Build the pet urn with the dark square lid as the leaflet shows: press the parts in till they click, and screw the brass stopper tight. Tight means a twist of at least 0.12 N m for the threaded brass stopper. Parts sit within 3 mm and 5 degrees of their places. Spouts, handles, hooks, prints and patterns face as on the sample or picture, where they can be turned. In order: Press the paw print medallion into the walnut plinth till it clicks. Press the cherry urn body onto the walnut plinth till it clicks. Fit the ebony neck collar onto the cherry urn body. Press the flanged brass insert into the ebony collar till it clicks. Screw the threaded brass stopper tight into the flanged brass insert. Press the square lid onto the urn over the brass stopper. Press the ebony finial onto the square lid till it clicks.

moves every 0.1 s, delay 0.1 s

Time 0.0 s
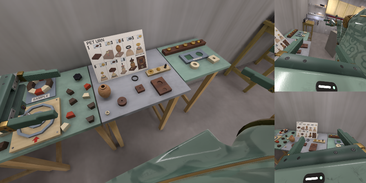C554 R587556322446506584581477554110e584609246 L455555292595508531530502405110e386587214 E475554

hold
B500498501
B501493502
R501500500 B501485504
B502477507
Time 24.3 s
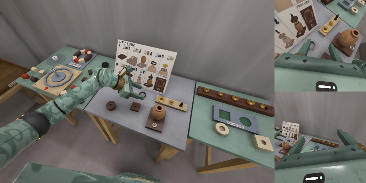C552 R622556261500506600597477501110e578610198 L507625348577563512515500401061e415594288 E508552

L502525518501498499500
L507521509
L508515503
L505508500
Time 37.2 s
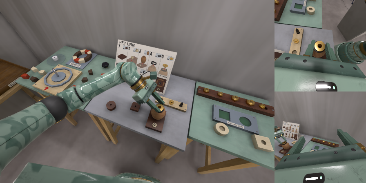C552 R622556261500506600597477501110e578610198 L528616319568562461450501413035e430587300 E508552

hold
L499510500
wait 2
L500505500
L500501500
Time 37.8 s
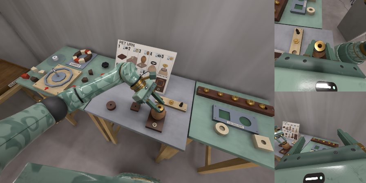C552 R622556261500506600597477501110e578610199 L528616319569561461450501413035e430588300 E508552

hold
L500500500500500501518
hold
hold
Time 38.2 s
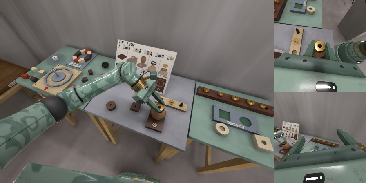C552 R622556261500506600597477501110e578610198 L528616319568562462450501413037e430587300 E508552

hold
R499500500500499500460 L498499500
R495504504499497497460 L494494502
R489508510498494493460 L488489505500499500500e492498500
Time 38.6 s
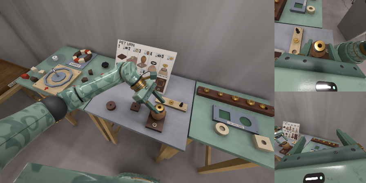C552 R622556261499506600597476502089e578610198 L527616319568562461450501413053e430587300 E508552

R480515519496488488468 L481489506500494500500
R473521526495483484500 L476492504500489500500
R469525529494480482500 L473495502500484501500
R468526529494479481500 L472497500500482501500
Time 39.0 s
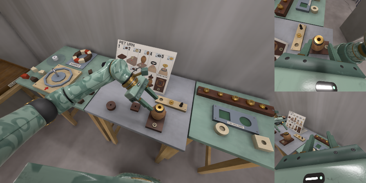C552 R613564270482514597589459522042e577609196 L519611321572563470461501408053e422588297 E508552

R468527529494478481500e518493495 L471498500501481501500
R468527529493479480500e524492499 L471498500500481501500
R469527529493479480500e529490502 L471498500500481501500
R469528529493479480500e534488505 L471498500500481501500
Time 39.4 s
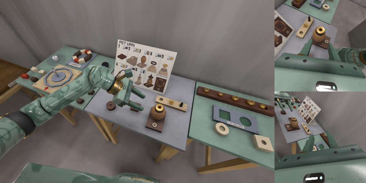C552 R599575283460531586562440551042e584606194 L506610321577563491488501401053e407590287 E508552

R470528529493479480500e538487511 L471498500500481500500
R471528529494479480500 L472498500500482500500e477502472
R471527529494479481500 L478498500500486501500
R471527529494479481500 L486499500500491501500
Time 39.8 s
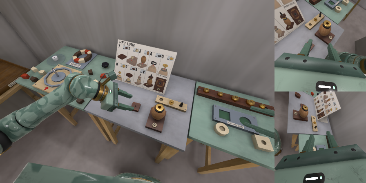C552 R586587296448552567524433570042e599601199 L494609321576563513515501401053e395590275 E508552

R472527529493479480500 L494500501500496500500
R472527528494479480500e534478551
R473527528494479480500e524480558 L500500500
R474526528494479481500e515482563
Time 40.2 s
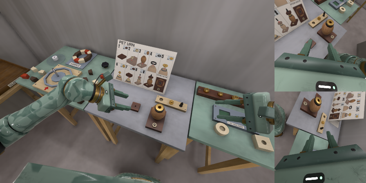C552 R573599308448573545481439577042e616593217 L492609321575564517521501402053e392590272 E508552

R475526528494479480500e505484565
R475526529494479480500e494487566
R475525529494479480500
R474525529494479480500e483480565
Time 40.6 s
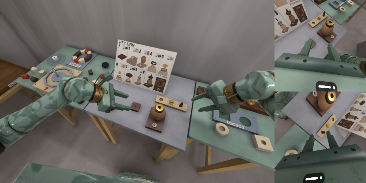C552 R562612320462590523443458570042e618586244 L492609321575564517521501402053e392590272 E508552

R475524530495479481500e480473564
R476524530495479481500e475469562
R478523527495480481500e468469557
R482521524495481482500e464472548
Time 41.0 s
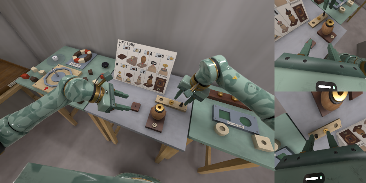C552 R552622332485599506415484550042e609576271 L492609321575564517521501402053e392590271 E508552

R487521517497487488500e470482531
R492522511499495494500e480494516
R496521505e490500506
R498518502501500500500e496501502
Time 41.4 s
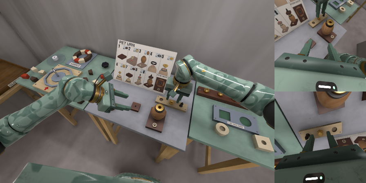C552 R548632339500600500407500537042e597568285 L492609321575564517521501402053e392590272 E508552

R499509501
hold
hold
R500500499
hold
